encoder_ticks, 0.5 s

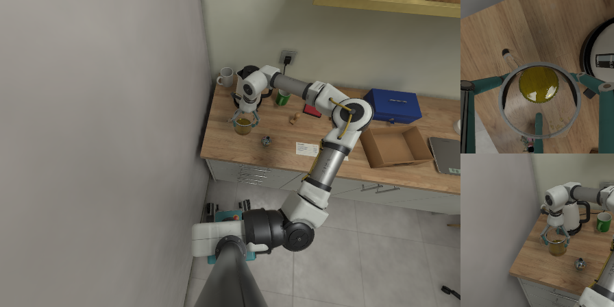R joints -56 146 51 88 -61 68 -76, 584 -120 85, 4 8 -100, 45 -89 -5, 99, tips 0 -52 199, 47 32 199, -49 33 199. Torso joints 334. Camera 78 -12 923, 36 -2 -93, -8 -100 0
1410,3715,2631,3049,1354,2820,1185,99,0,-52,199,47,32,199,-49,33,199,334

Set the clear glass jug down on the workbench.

1409,3715,2631,3046,1356,2820,1182,102,0,-53,199,49,33,199,-50,34,199,334
